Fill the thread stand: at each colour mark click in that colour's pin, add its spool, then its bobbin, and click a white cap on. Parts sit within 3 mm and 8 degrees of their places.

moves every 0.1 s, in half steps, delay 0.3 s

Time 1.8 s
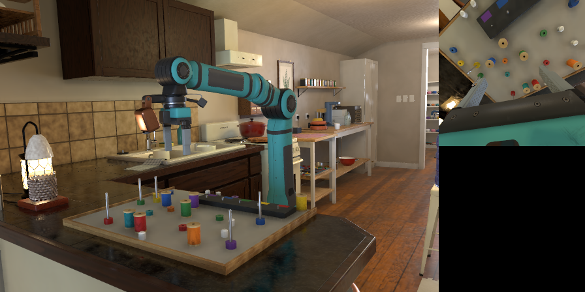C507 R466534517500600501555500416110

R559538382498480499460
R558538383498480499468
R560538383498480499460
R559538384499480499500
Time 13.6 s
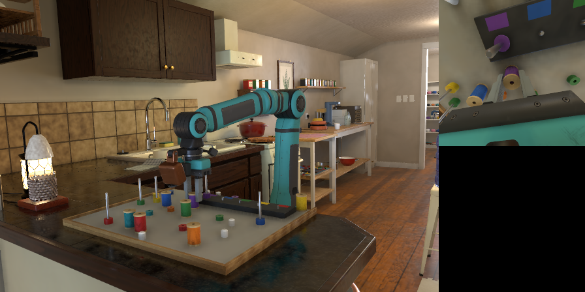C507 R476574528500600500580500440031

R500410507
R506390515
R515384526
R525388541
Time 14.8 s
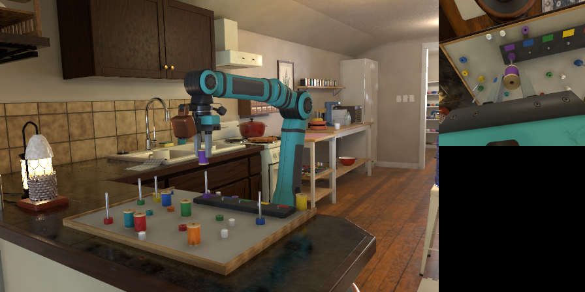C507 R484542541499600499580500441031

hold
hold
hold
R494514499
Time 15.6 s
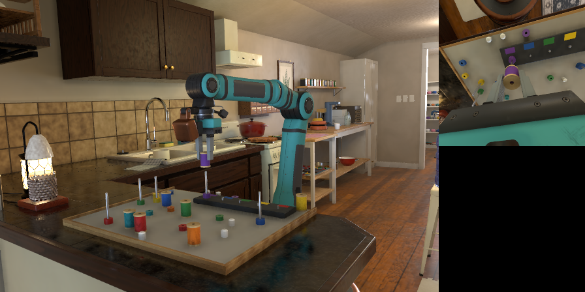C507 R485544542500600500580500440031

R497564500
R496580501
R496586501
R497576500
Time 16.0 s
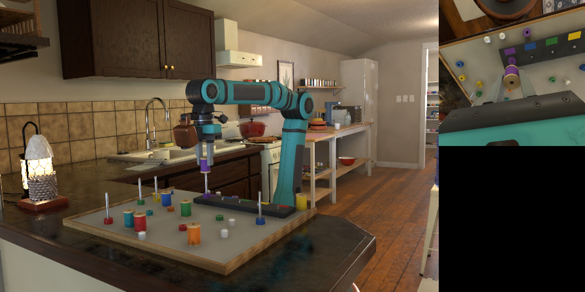C507 R485549542500600500580500440031

R497558500
R497536500
hold
hold
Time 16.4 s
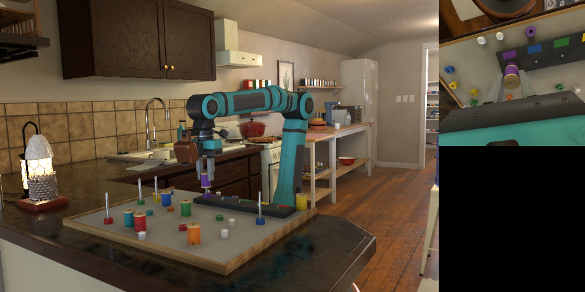C507 R485562542500600500580500440031

hold
R496504501500500500514
hold
hold
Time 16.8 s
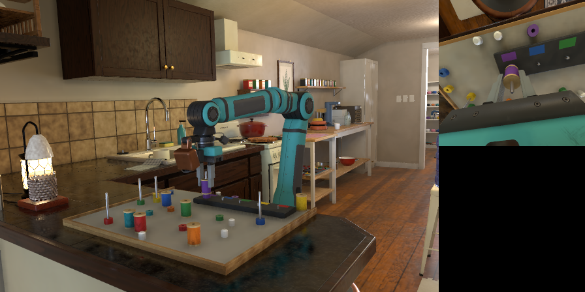C507 R485566542500600500580500440031

hold
R498496501
R498482501
R498456501
R501426502
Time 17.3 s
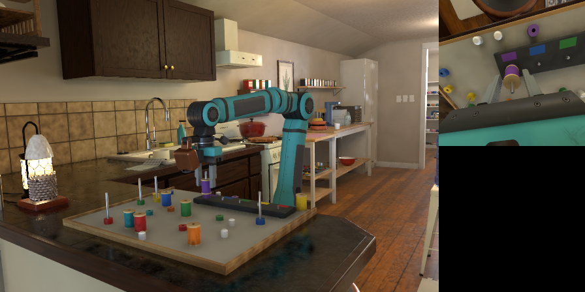C507 R485566542500600500580500440045

R510412503500498497500
R528420507500494497500
R550454513502488499497
R572498517500482500500
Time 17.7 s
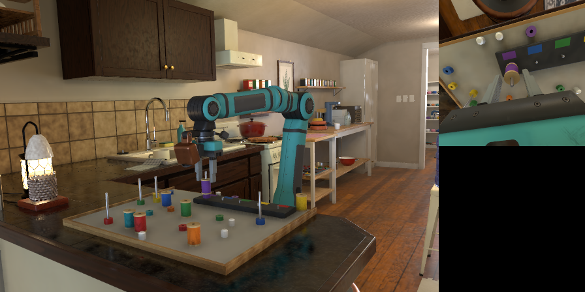C507 R485560542499600500580500440045

R584542522500480500497
R585574520499478498500
R573590519499482498500
R555598512499488498500
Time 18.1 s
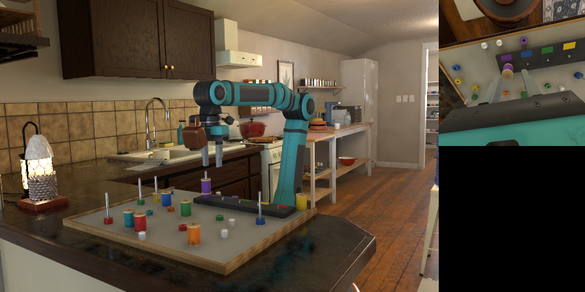C507 R493550543500600500583500445042

R533588507500494500500
R515570503
R505544502
R498524501
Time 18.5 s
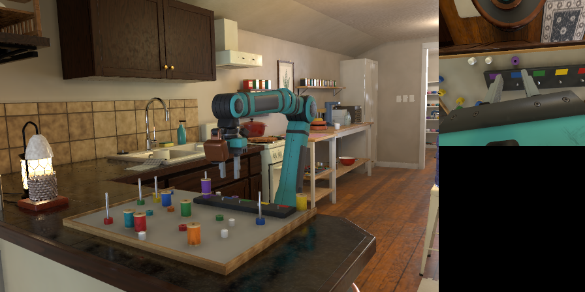C507 R506563547500600500589500454039

hold
hold
hold
R497520499
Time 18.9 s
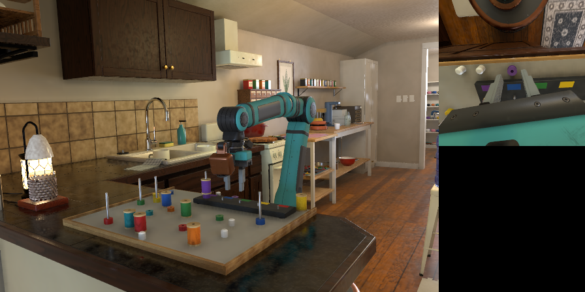C507 R508572547500600500589500455039

R497538499501498497500
R497546499
R496540500
R496526502500500500500
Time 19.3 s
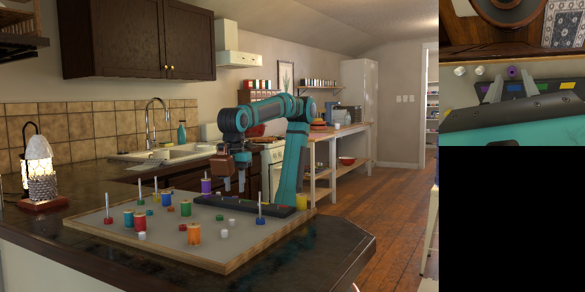C507 R509573547500600500589500455039

R496514500
hold
hold
hold
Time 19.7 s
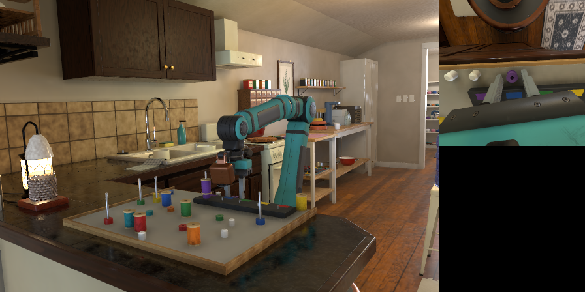C507 R509579547500600500590500456039

R496504502500500500461
hold
hold
hold
hold
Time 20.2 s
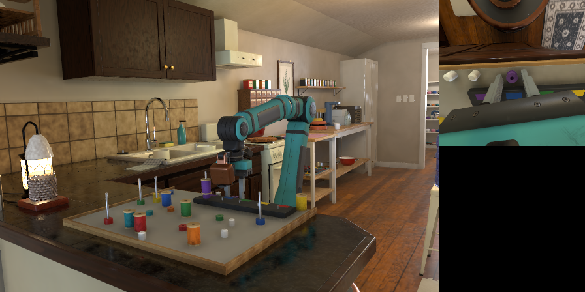C507 R508579547500600500590500456038

hold
R496496500
R496482500
R493456499
R488428499
R475406495500504500500
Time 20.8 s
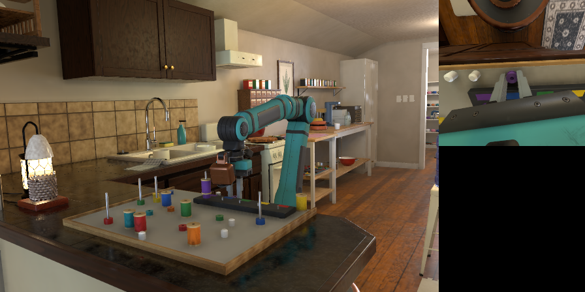C507 R508579547500600500590500456022

R456398493502508499500
R436400487502514499500
R417410482502518499500
R408424481500522500500
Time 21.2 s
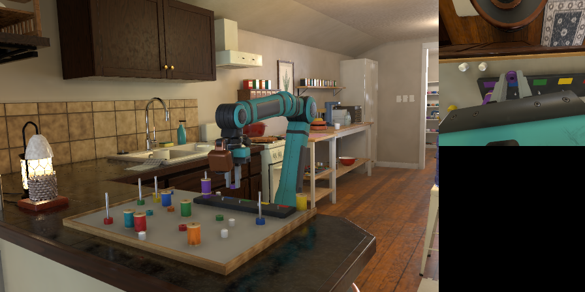C507 R507567547500600499589500455022

R407442479500520500500
R422464485500516500500
R445488489500510500500
R467502494
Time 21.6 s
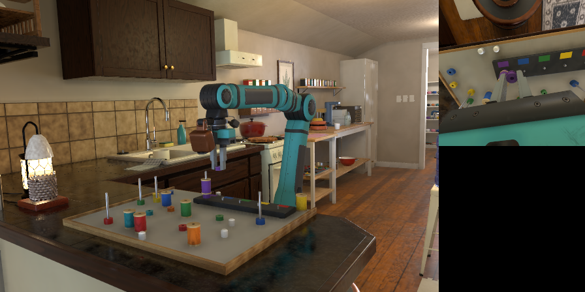C507 R494552544500600500584500446022

hold
R491506501
hold
hold
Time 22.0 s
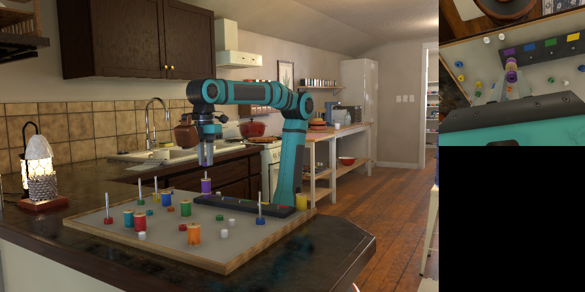C507 R486549542500600500581500441022

R496504498
hold
hold
hold
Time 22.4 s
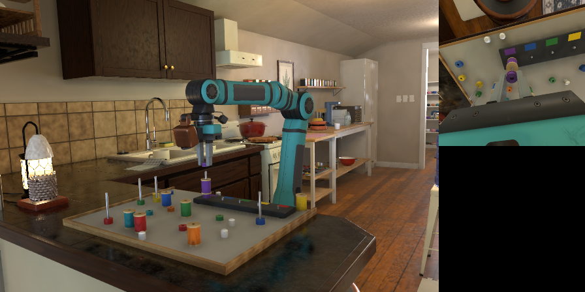C507 R485549542500600500581500441022

R497502500
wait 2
R497516500
R497526500
R497534500
R497534500
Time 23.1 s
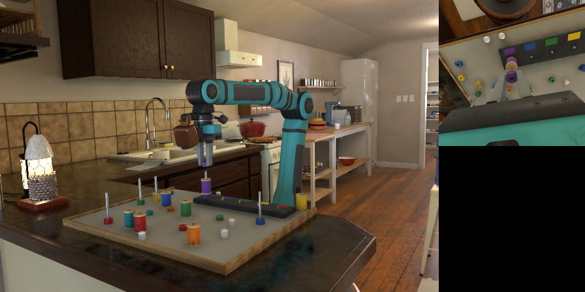C507 R485549542500600500581500441022

R497536500
R496540501
R496538501
R496532501
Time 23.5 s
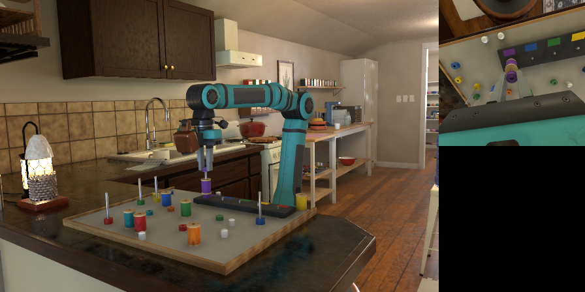C507 R485554542500600500581500441022

hold
R497512500
hold
hold
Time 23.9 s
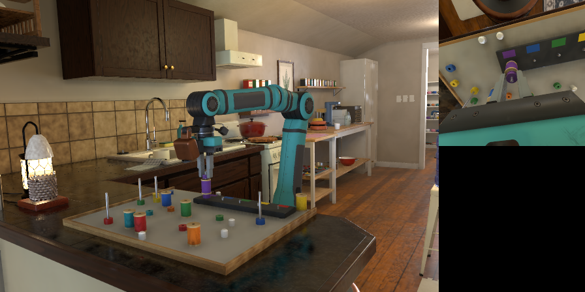C507 R485559542500600500581500441022

R497506500502500499514
hold
hold
R496502501
R496492501
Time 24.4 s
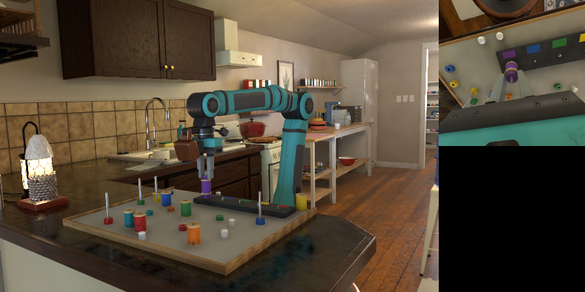C507 R485560542500600500581500441035

R494476499
R480462490
R454454474
R424462454
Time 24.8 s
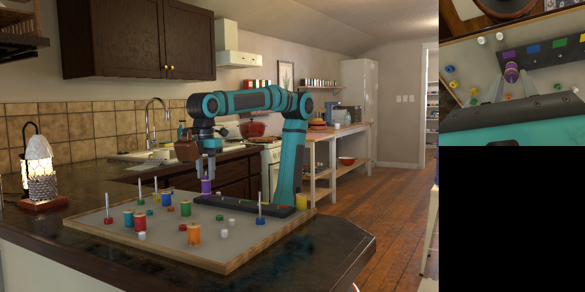C507 R485560542500600500581500441036

R398478435
R386496425
R380508424
R380512424500502500496
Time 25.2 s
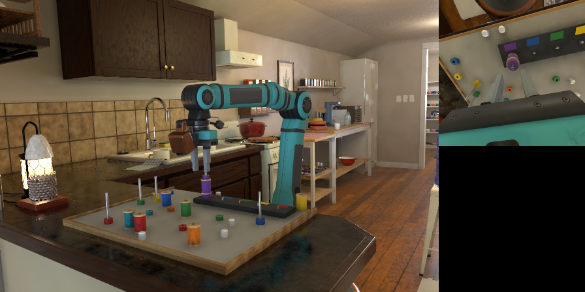C507 R480552538500600500581500441036

R380514427
R378514426498500501494
R378514423
R378514423
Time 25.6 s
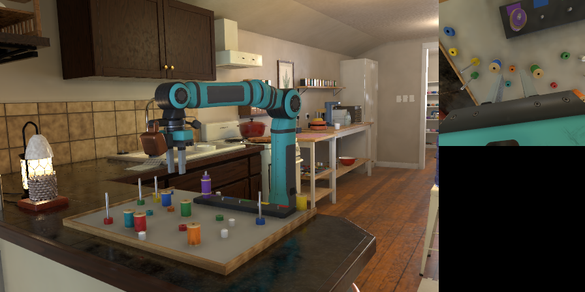C507 R461552526501600501581500441032

R377514424
R381516426
R386514430
R405514441500500500497
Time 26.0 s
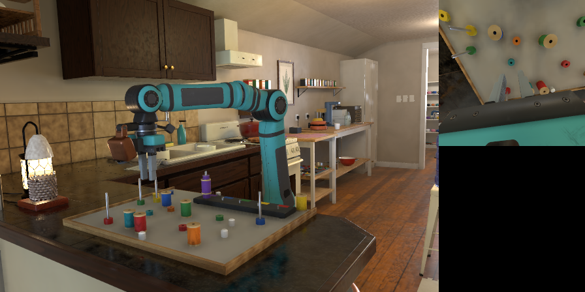C507 R442553513500600500581500441026

R426510457
R454506474
hold
R489502498
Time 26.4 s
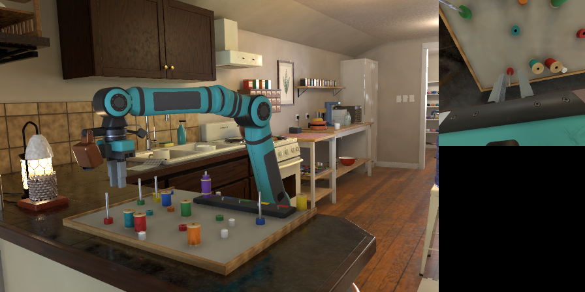C507 R423555501500600500581500441025

hold
hold
hold
hold
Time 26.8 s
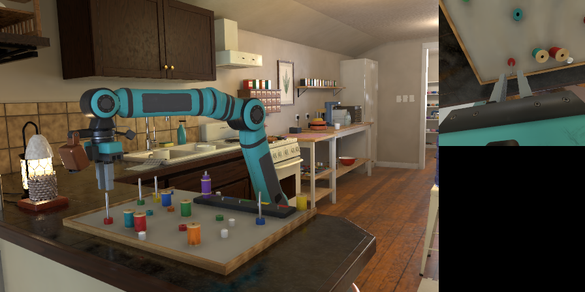C507 R418555498500600500581500441023

hold
hold
hold
hold
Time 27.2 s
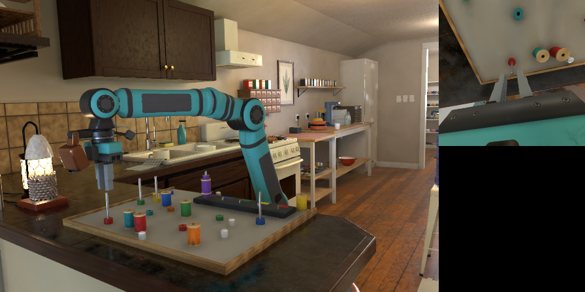C507 R418556498500600500581500441023

hold
R497504502
hold
R497504502
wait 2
R497520500
R497538500
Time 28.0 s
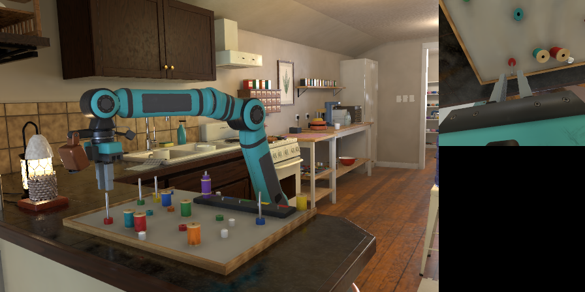C507 R418556498500600500581500441023

R498560501
R498572501
R498580501
R498580501
